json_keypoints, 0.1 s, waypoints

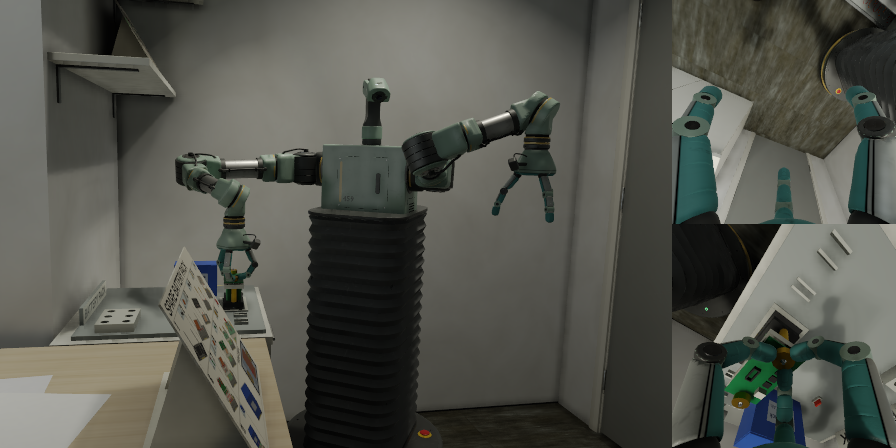R 407 -268 96, 0 0 -100, 66 -75 0, 19, tips 0 -18 131, 15 7 131, -15 10 131. L 330 501 333, 0 0 -100, 0 -100 0, 142, tips 0 82 147, 71 -41 147, -71 -41 147. Base. Camera 1740 537 470, -93 -35 -13, -36 93 3
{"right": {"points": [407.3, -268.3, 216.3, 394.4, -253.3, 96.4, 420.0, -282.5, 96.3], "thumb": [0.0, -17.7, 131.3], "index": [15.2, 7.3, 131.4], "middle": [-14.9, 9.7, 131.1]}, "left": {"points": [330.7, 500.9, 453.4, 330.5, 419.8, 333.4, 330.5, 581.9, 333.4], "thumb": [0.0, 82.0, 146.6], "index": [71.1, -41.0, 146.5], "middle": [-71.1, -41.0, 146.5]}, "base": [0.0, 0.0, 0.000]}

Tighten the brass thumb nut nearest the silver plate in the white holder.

{"right": {"points": [406.3, -268.7, 216.8, 408.9, -256.6, 96.8, 404.2, -280.2, 96.7], "thumb": [0.0, -5.4, 123.2], "index": [-2.9, -1.4, 117.4], "middle": [2.0, -1.1, 118.0]}, "left": {"points": [330.4, 501.1, 453.4, 330.2, 420.0, 333.5, 330.3, 582.1, 333.3]}, "base": [0.1, 0.1, 0.000]}
